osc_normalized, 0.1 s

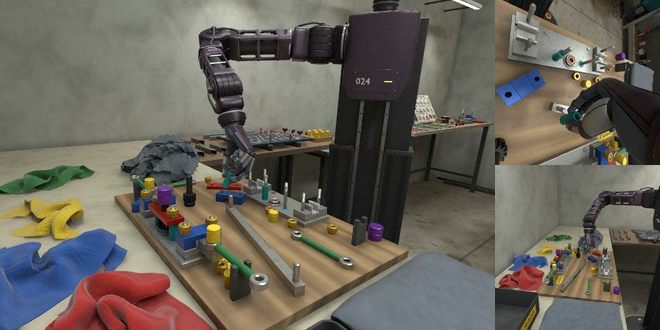R 417 -278 114, 37 -30 -88, -21 89 -40, 7, tips 12 28 104, 21 47 105, 5 48 105, -8 34 49, -18 33 45. Base. Camera 1037 41 319, -88 -39 -25, -41 91 3

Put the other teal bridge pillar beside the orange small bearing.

[-0.077, 0.138, 0.044, 0.006, 0.009, 0.204, 1.00, 0.000, 0.000, 0.000, 0.000, 0.000, 0.000, 0.000, 0.000, 0.000, 0.000, 0.000, 0.000, 0.000, 0.000, 0.000, 0.000, 0.000, 0.000]
